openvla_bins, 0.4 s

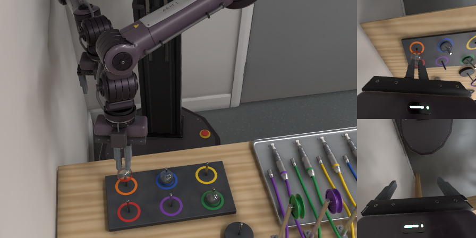R -207 -84 1303, 0 67 74, 100 4 -3, 110. L -127 104 1050, -1 84 54, 100 4 -3, 9. Camera 947, 0 -67 -74

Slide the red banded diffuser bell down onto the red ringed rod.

128 128 128 128 128 128 255 131 128 94 128 128 128 16
